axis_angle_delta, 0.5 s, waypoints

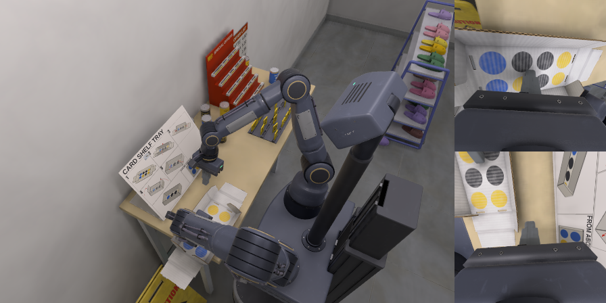R 418 23 880, 1 26 -96, 100 -5 -1, 0. L 326 185 841, -2 -35 -94, -6 -94 35, 0. Base. Camera 36 517 1851, 31 -54 -79, -88 -48 -2

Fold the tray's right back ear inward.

right position: -5.4 1.8 -1.8; rotation: -0.11 -0.89 0.43 0.4; gripper: 0.0
left position: 0.0 0.0 -0.4
base: 0.0 0.0 0.0
